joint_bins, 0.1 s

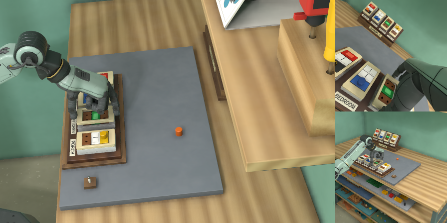R joints 11 -7 123 -1 -80 -1, 507 -64 80, -1 -2 -100, 98 -18 -1, 66, tips 20 -2 149, 20 112 150, 8 54 76, -14 51 68. Torso joints 687. Camera 460 -1171 1071, 16 72 -68, 96 -26 -5

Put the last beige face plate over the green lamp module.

128 128 127 128 129 128 111 128 128 128 128 128 128 128 128 128 128 128 128 128
